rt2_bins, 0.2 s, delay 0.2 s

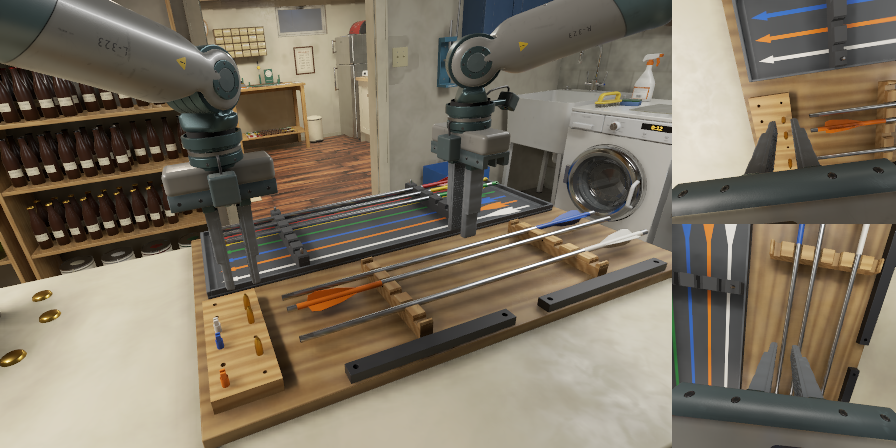R 585 -352 86, -1 0 -100, -98 21 0, 23. L 665 12 95, 0 0 -100, -21 -98 0, 24. Base. Camera 202 128 373, 78 -47 -42, -54 -84 -7

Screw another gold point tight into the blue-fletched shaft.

0 128 128 118 130 128 128 208 127 128 118 128 128 128 208 128 128 128
